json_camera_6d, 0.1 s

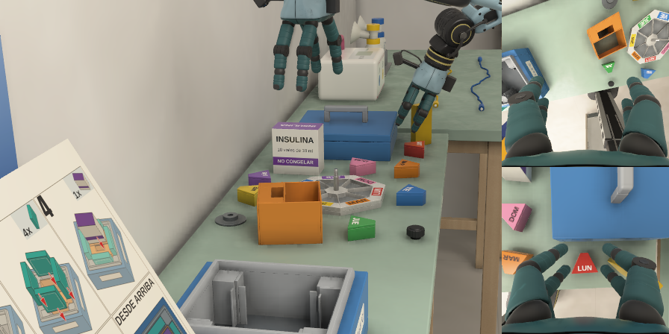R 348 -108 1840, -35 83 44, 24 -37 90, 47, tips 19 -32 131, 19 32 131, -19 32 131, -19 -32 131. L 88 -142 1266, 5 95 30, 48 -28 83, 112, tips 19 66 131, 19 -66 131, -19 -66 131, -19 66 131. Base. Camera 545, -4 -95 -30
{"right": {"position": [0.348, -0.108, 1.840], "rotation": [-0.906, -0.418, 0.073, 0.243, -0.369, 0.897], "gripper": 0.047, "thumb": [0.019, -0.032, 0.131], "index": [0.019, 0.032, 0.131], "middle": [-0.019, 0.032, 0.131], "ring": [-0.019, -0.032, 0.131]}, "left": {"position": [0.088, -0.142, 1.266], "rotation": [-0.874, -0.106, 0.474, 0.483, -0.281, 0.829], "gripper": 0.112, "thumb": [0.019, 0.066, 0.131], "index": [0.019, -0.066, 0.131], "middle": [-0.019, -0.066, 0.131], "ring": [-0.019, 0.066, 0.131]}, "base": [0.000, 0.000, 0.000]}

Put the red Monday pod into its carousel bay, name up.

{"right": {"position": [0.348, -0.101, 1.843], "rotation": [-0.910, -0.411, 0.044, 0.214, -0.379, 0.900], "gripper": 0.047, "thumb": [0.019, -0.033, 0.131], "index": [0.019, 0.032, 0.131], "middle": [-0.019, 0.032, 0.131], "ring": [-0.019, -0.032, 0.131]}, "left": {"position": [0.088, -0.142, 1.266], "rotation": [-0.874, -0.106, 0.473, 0.483, -0.281, 0.829], "gripper": 0.112, "thumb": [0.019, 0.066, 0.131], "index": [0.019, -0.066, 0.131], "middle": [-0.019, -0.066, 0.131], "ring": [-0.019, 0.066, 0.131]}, "base": [0.000, 0.000, 0.000]}
